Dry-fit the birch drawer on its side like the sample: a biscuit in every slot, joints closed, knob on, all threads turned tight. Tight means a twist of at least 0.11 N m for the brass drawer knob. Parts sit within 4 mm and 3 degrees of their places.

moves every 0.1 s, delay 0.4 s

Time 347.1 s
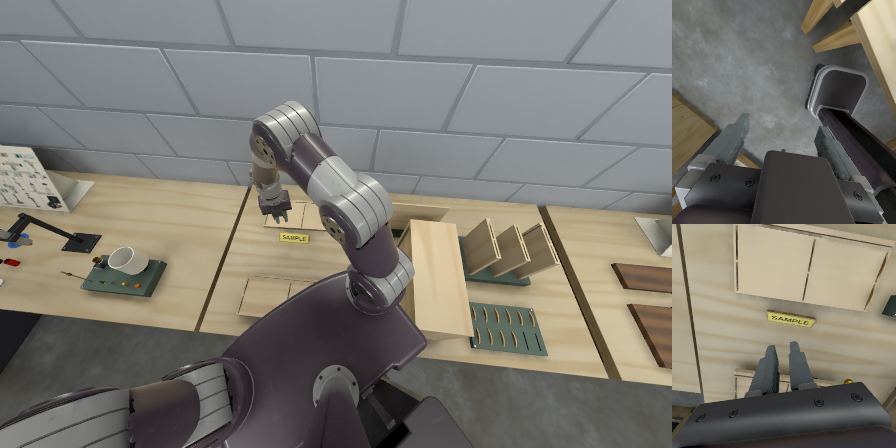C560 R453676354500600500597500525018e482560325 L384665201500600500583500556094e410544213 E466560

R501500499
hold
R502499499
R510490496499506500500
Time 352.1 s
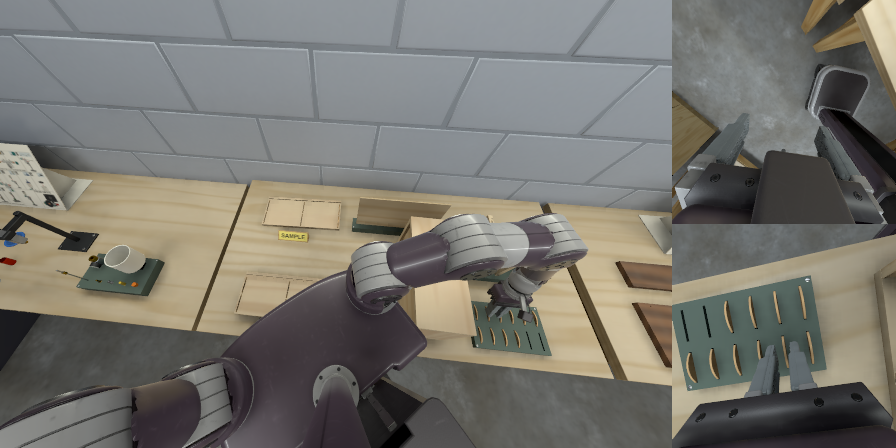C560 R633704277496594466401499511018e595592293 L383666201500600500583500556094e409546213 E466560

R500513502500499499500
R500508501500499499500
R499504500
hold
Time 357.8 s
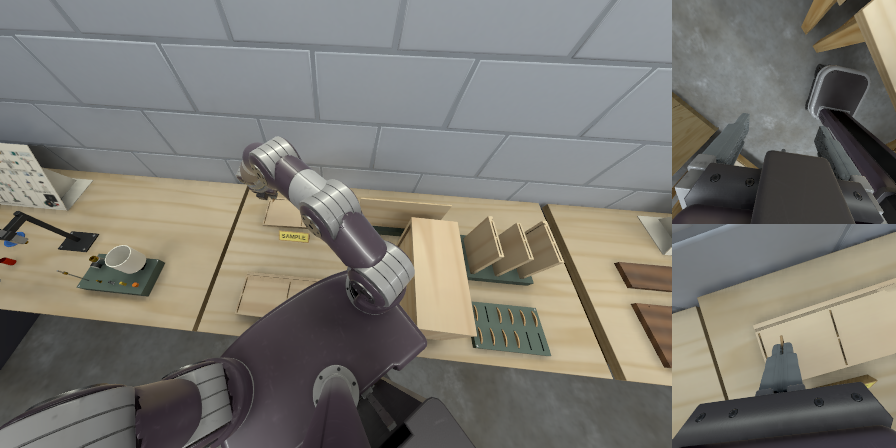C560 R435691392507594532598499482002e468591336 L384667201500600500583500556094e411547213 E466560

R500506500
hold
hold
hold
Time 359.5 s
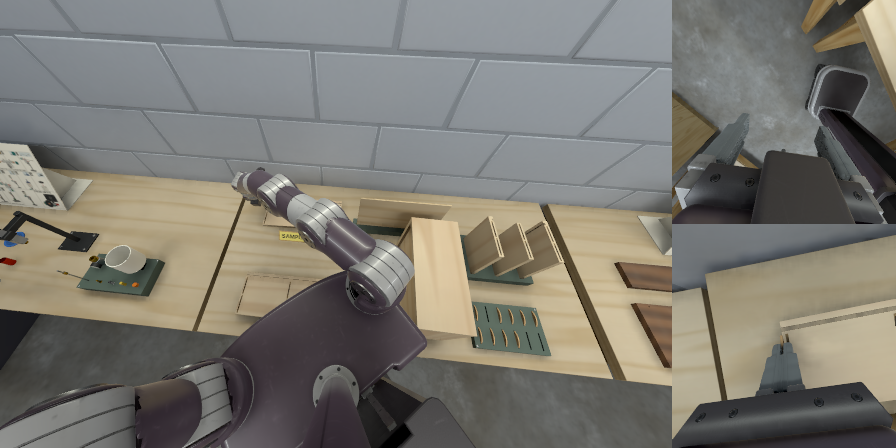C560 R424707397504594534600499491002e465616337 L384667201500600500583500556094e411547213 E466560

R501509500
R501511500
R501514500
R501512500
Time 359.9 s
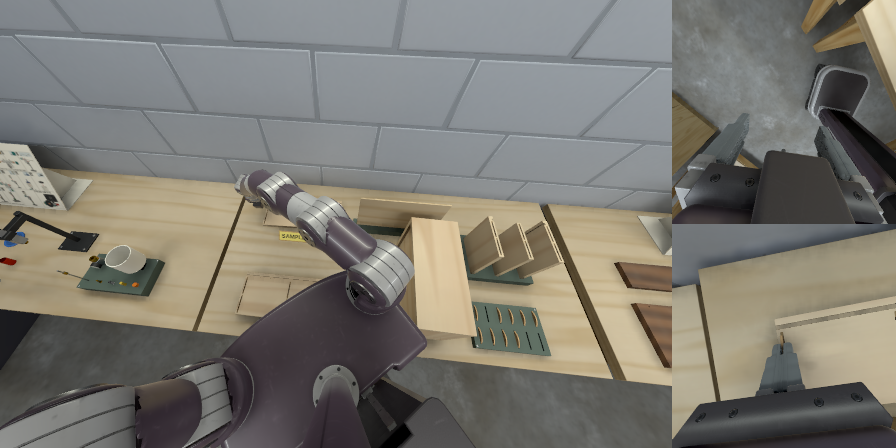C560 R426710395503594534600500492002e465615337 L384667201500600500583500556094e411547213 E466560

R502509500
R502510500
R502511500
R502512500
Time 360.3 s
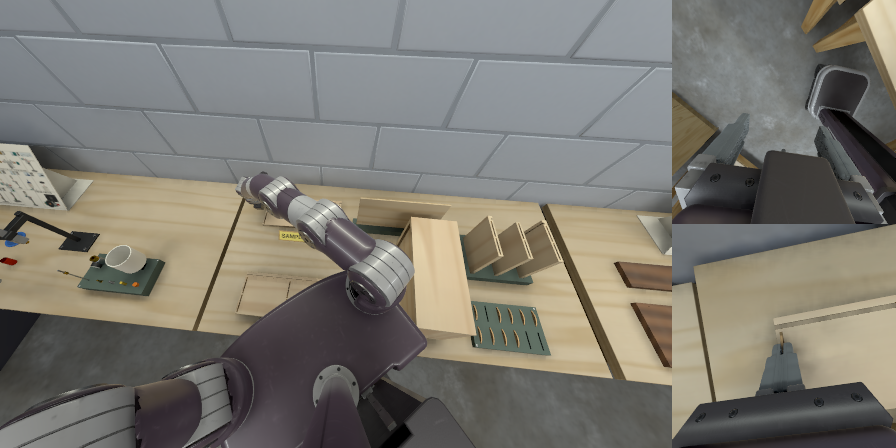C560 R425712396503594534600500492002e465619337 L384667201500600500583500556094e410547214 E466560

hold
hold
hold
R502507500
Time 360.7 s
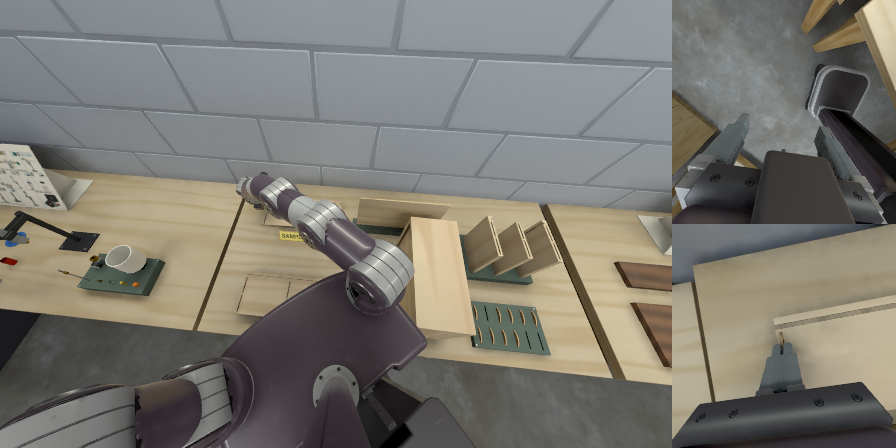C560 R425712397503594534600500492002e465619338 L384667201500600500583500556094e410547214 E466560

R502503499499500500516
R502502499
hold
hold
R503499500
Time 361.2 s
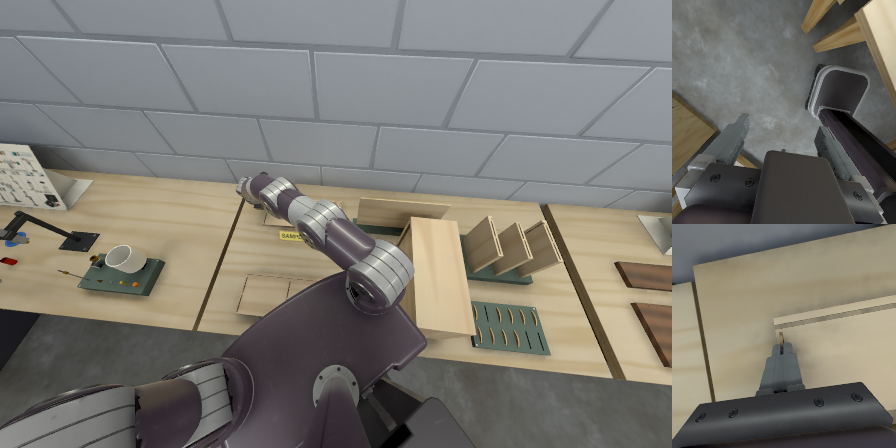C560 R425712396503594534600500492005e465619337 L384667201500600500583500556094e410547214 E466560

R504485499
R506467498500502501500
R515449492499508503500
R528440485497515505500
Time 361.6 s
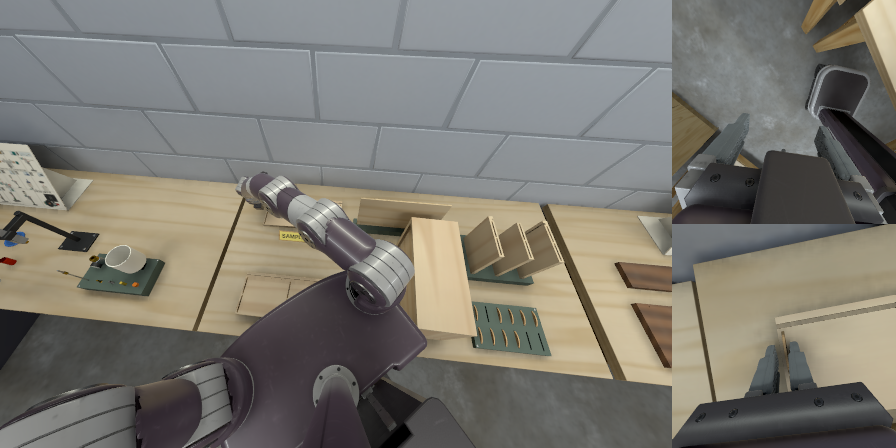C560 R425712396503594534600500492018e465618337 L384667201500600500583500556094e411547213 E466560

R536435480496520507500
R541435478495522507500
R542436477495523506500
R542438477495523506500
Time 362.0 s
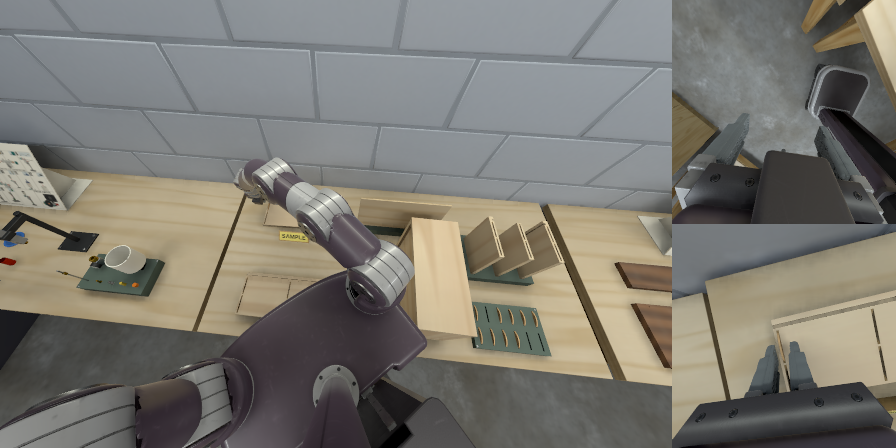C560 R430698393502594533599503485018e466603337 L384667200500600500583500556094e411547213 E466560

R544443476495524506500
R548451474494524505500
R553461471494523505500
R557471469495523505500
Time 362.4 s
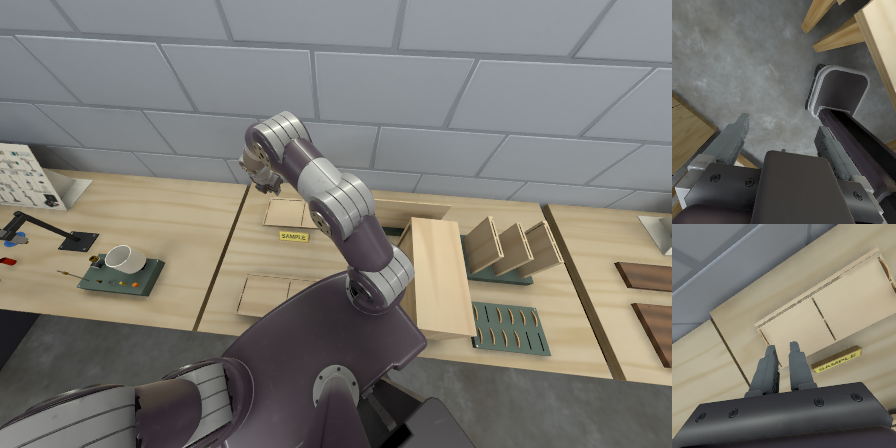C560 R445671385501596527589512455018e477571332 L384667201500600500583500556094e410547213 E466560

R563483467495524504500
R567492465494524504500
R569498463494524503500
R570500463494524503500
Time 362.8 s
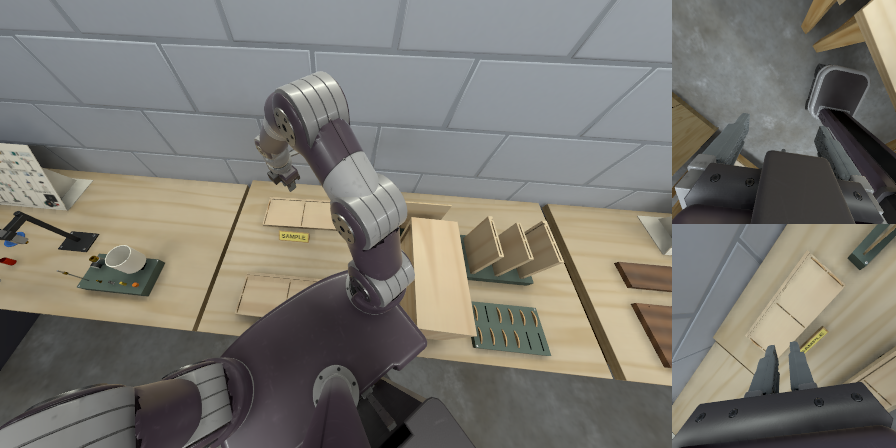C560 R464653374500598521568515429018e493550323 L384667201500600500583500556094e410547213 E466560

R570501462495524502500
R570501462495524502500
R569500462495524501500
R569500463494524501500
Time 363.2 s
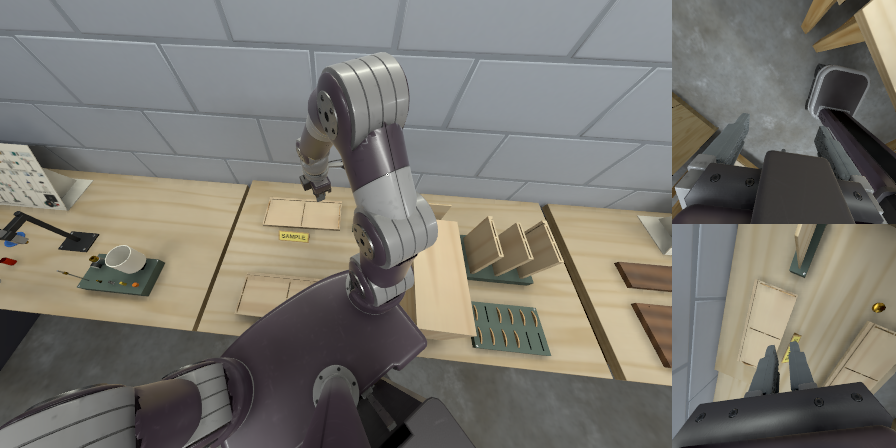C560 R495649358499599513535513407018e512538310 L384666201500600500583500556094e410547213 E466560

R569501463494524501500
R569501463494524500500
R570500463494524499500
R570500463494524498500
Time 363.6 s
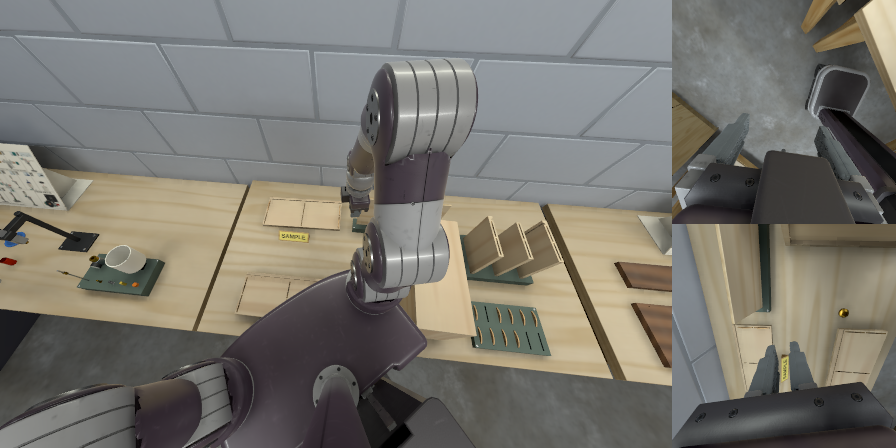C560 R519649344499600508506508401018e521535301 L384666201500600500583500556094e410547213 E466560

R570500463494524498500
R570500463494524498500
R570500463494524498500
R570500463493524497500
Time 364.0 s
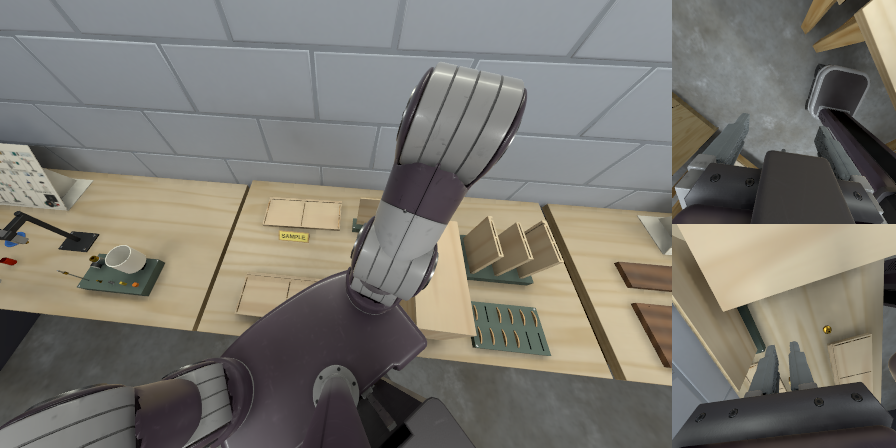C560 R548649329497600501472501404018e529534295 L384666201500600500583500556094e410547213 E466560

R570500463493524497500
R569501463493524496500
R567508464494524496500
R563516466494524496500
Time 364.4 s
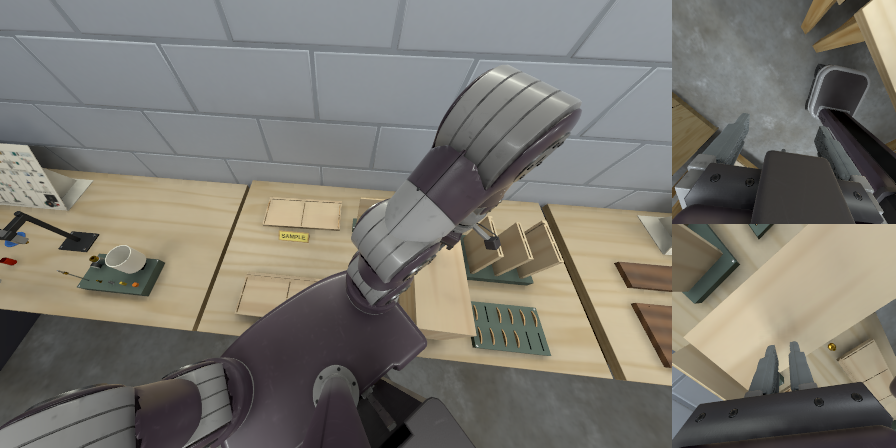C560 R576650314497600496442494419018e540535296 L384666201500600500583500556094e410547213 E466560

R559527469493524496500
R554536472493523495500
R550546474494523495500
R547553475494523494500
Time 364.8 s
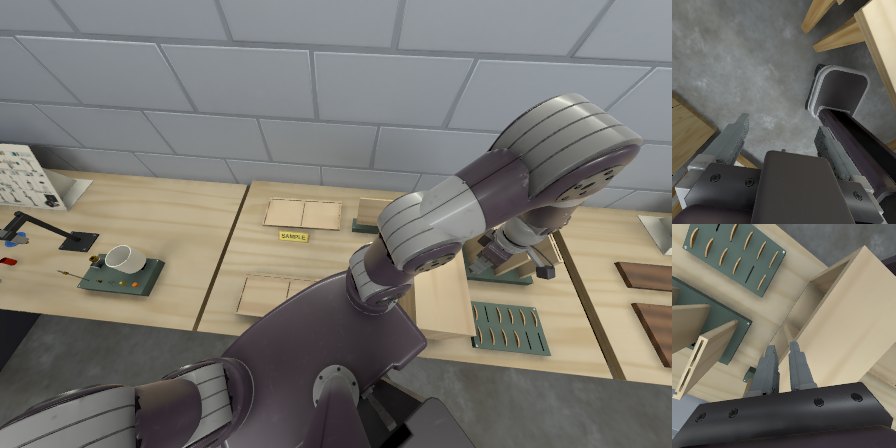C560 R603652299496599489418491444018e558541294 L384666201500600500583500556094e410547213 E466560

R545558476494523494500
R543558477494523494500
R537558480495520494500
R529555485496515494500
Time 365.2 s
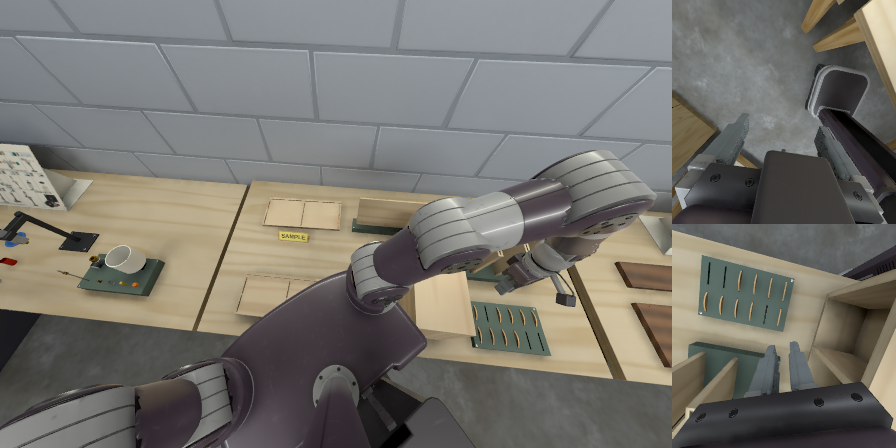C560 R625669287495598482404491475018e579557293 L383666201500600500583500556094e410547213 E466560

R516547492497508496500
R506536497499503497500
R501520500
hold
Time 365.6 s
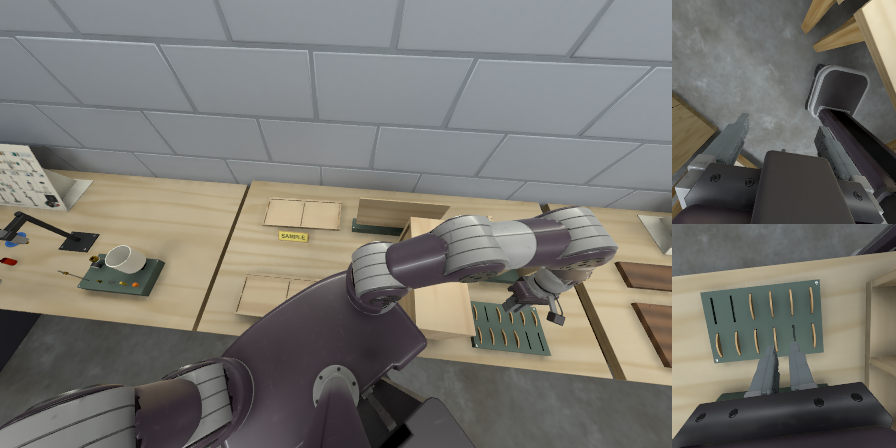C560 R641693278495597476400496505018e595582290 L383666201500600500583500556094e409547213 E466560

hold
hold
hold
hold
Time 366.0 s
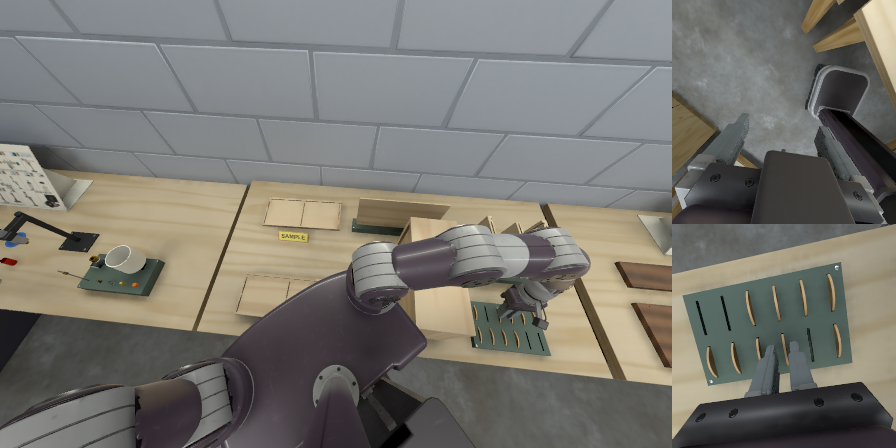C560 R644706276496597475401499510018e599598289 L383666201500600500583500556094e409547213 E466560

R498499501
hold
R498499500
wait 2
R499504501
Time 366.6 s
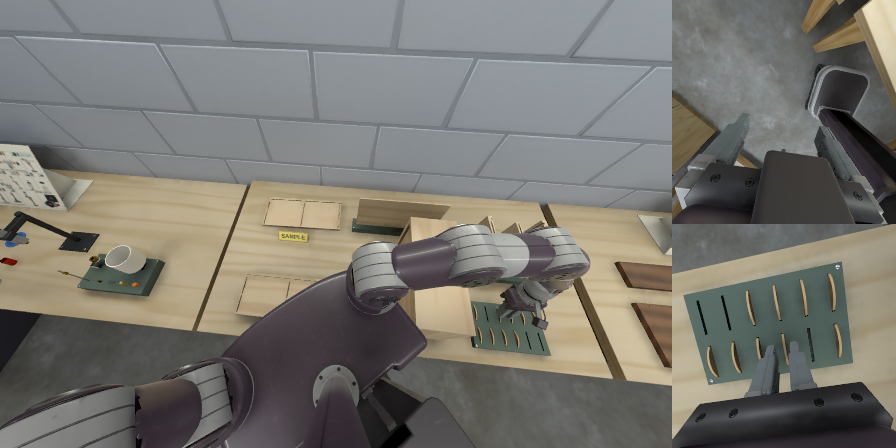C560 R643706277497597475401499510018e599598289 L383666201500600500583500556094e409547213 E466560

R499509500
R499511500
R499508500
R499504501
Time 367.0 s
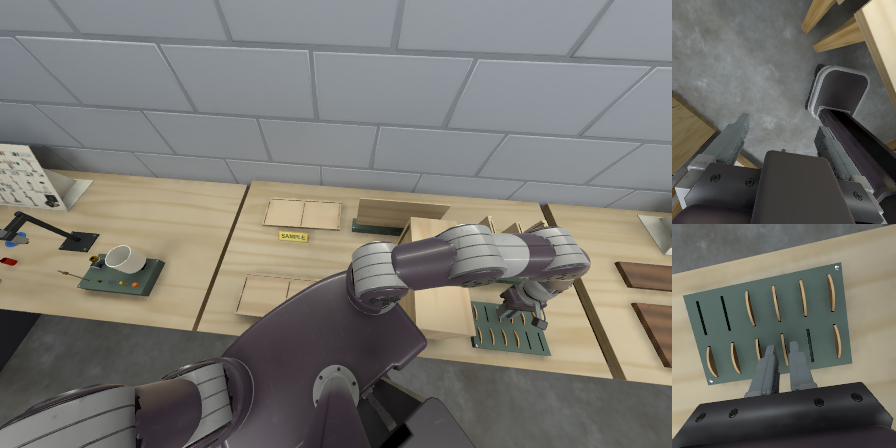C560 R643706277497597475401499510018e599597289 L383666201500600500583500556094e409547213 E466560

hold
hold
R499499500499500500494
R499500500
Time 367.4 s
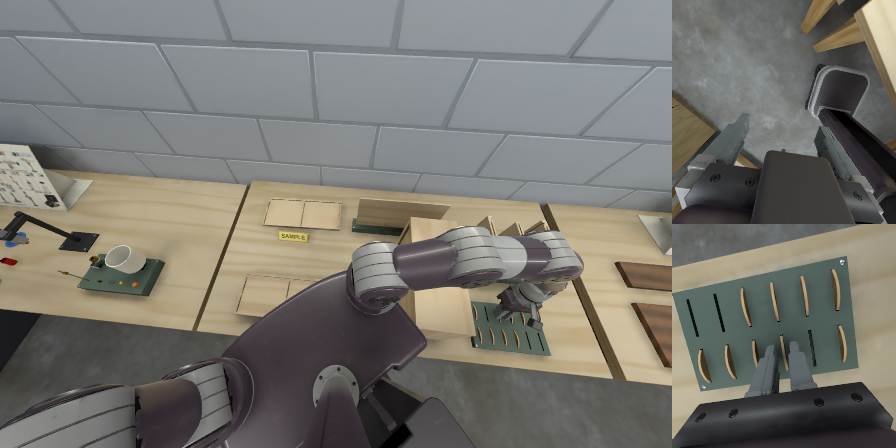C560 R643710276497597475401499510018e599601289 L383666201500600500583500556094e409547213 E466560

hold
hold
R500499500500500499487
hold
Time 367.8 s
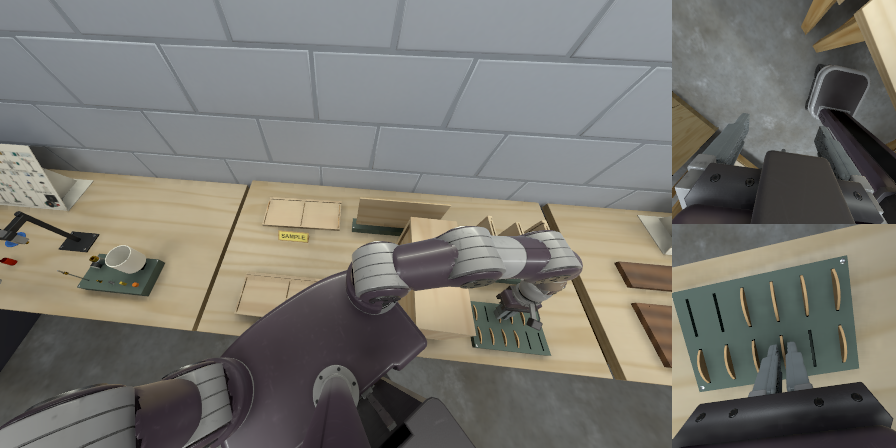C560 R643710276496596474401499510012e600601290 L383666201500600500583500556094e409547213 E466560

hold
hold
R499493501
R498486501
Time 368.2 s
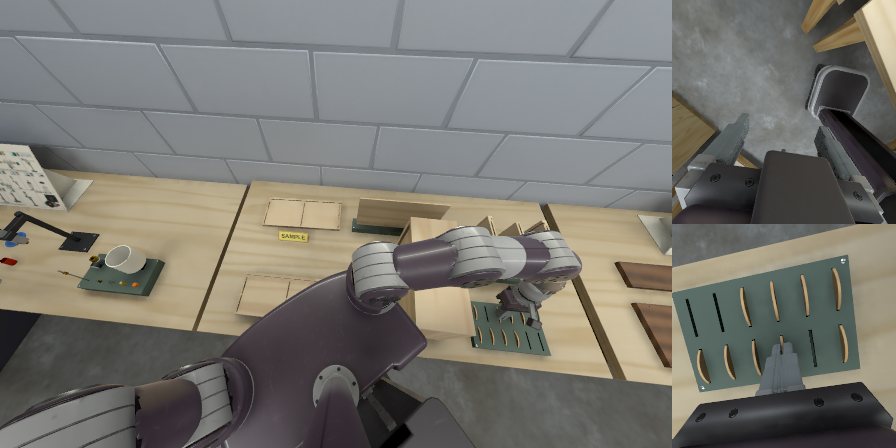C560 R643711276497597474401500510002e600602290 L383666201500600500583500556094e409547213 E466560

R497474502
R495463504501501499500
R486451512503502497500
R476443521505502496500
R468439527505501495500
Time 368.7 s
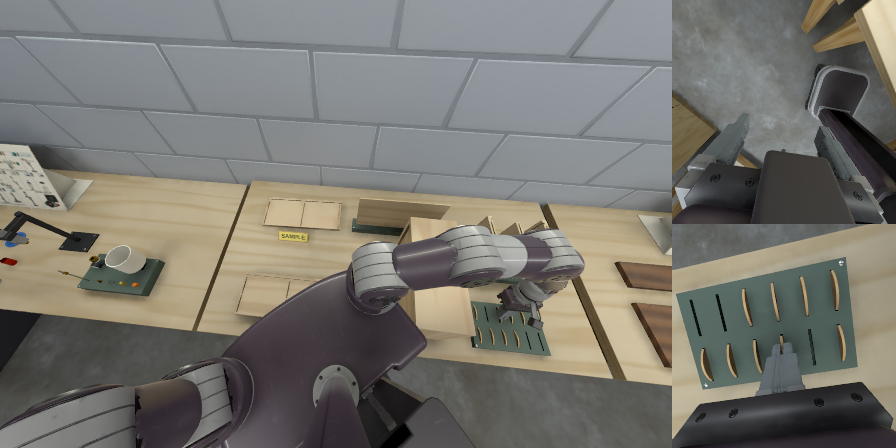C560 R643708277497597474401500510002e599599290 L383666201500600500583500556094e409547213 E466560

R463441530504498496500
R459444532504493497500
R455449533503489499500
R450454533502485500500
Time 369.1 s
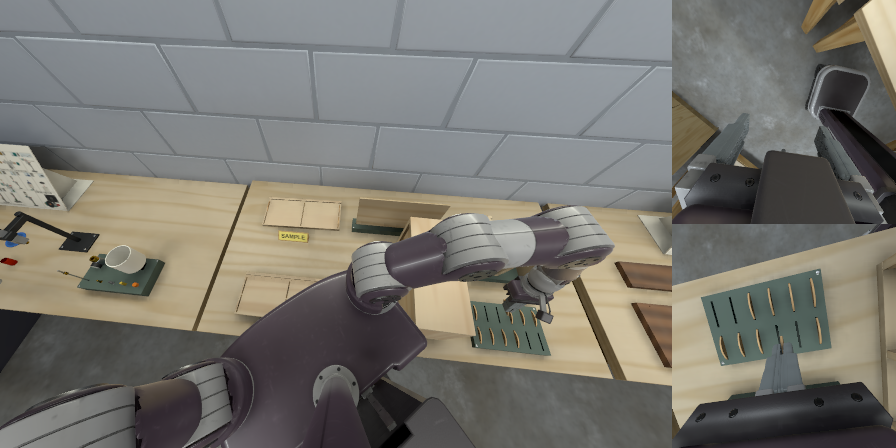C560 R638690281502597478401504512002e592579291 L383666201500600500583500556094e409547214 E466560

R447459535502482500500
R443466536502479500500
R440473536501475501500
R437480535500471501500
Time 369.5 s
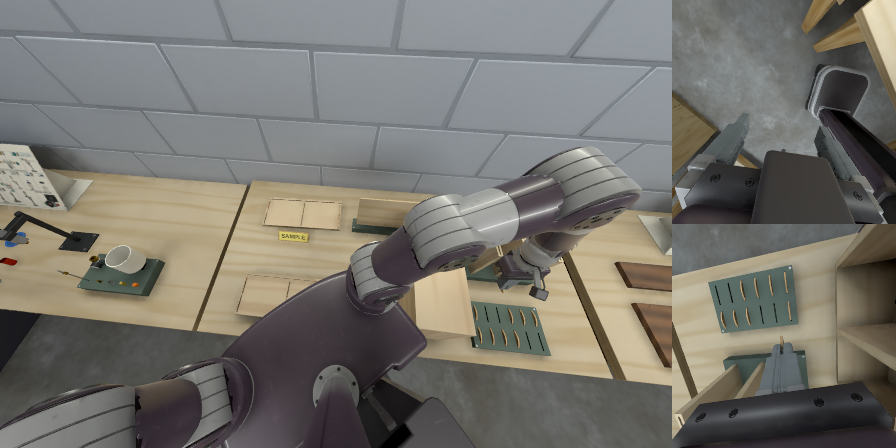C560 R623666294510598483401510503002e575555295 L383666201500600500583500556094e410547213 E466560

R435485536500468501500
R433491535500465501500
R433497535500461502500
R432502534499458502500
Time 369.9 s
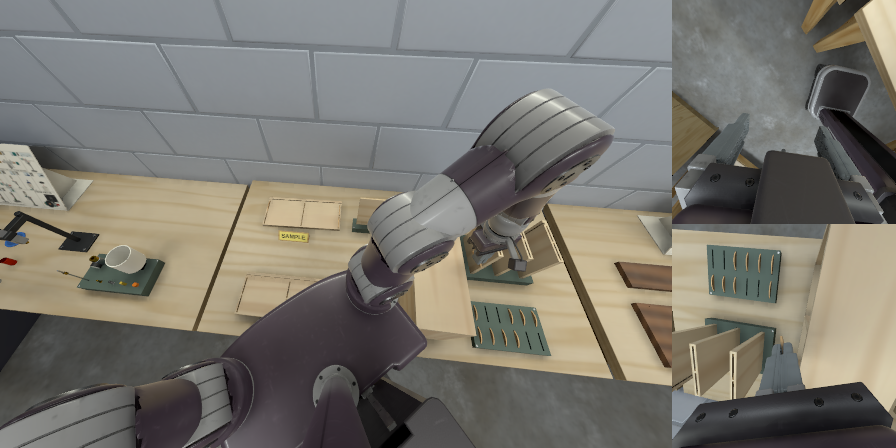C560 R601651309516598488404512474002e552540297 L384666201500600500583500556094e410547213 E466560

R432506534499455501500
R431510533499454501500
R431514532499454501500
R431517531499455501500
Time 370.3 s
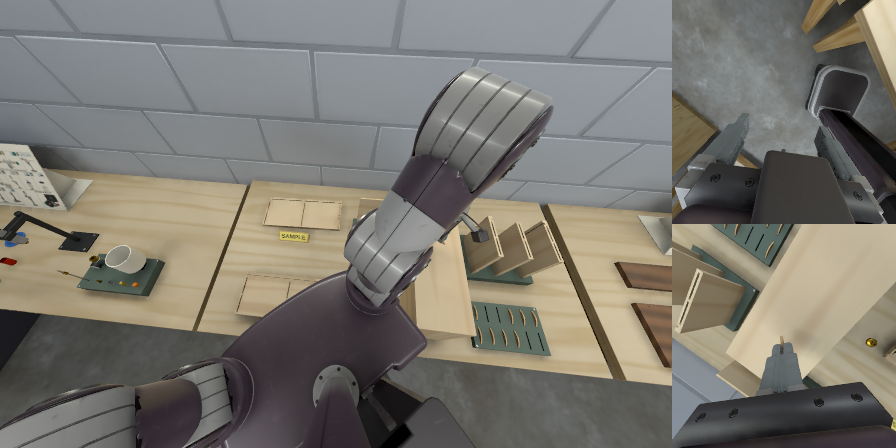C560 R574647323520598496428512431002e533535295 L384666201500600500583500556094e410547213 E466560

R430519530499456501500
R430520529499458501500e478510535 Le501500500
R431522528499461501500
R430523527500464500500
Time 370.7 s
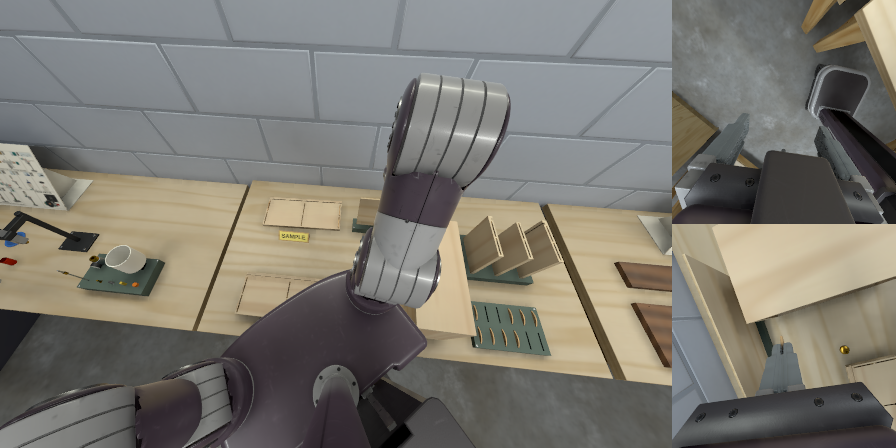C560 R546650337521598506484510402002e526536296 L384666201500600500583500556094e410547213 E466560

R430524526500467500500
R431524525500470500500
R431525525500473500500
R431526525500475499500
